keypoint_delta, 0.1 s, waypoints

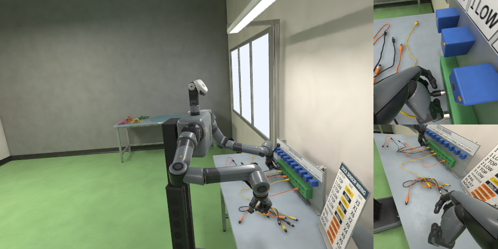R 268 679 1002, -39 91 12, 80 28 52, 12, tips 17 26 108, 26 66 109, 6 44 75, -13 41 67. L 631 780 1671, 48 81 -34, 19 -48 -86, 12, tips 17 -26 108, 26 -67 108, 6 -44 73, -13 -41 65. Base. Camera 849, -2 22 98, 100 9 0

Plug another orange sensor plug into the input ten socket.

R503513545498499467492501487t500499500i500500500m500499500r500500500 L481484504498503505500498497t500500500i500499500m500500501r500501501 B500500501
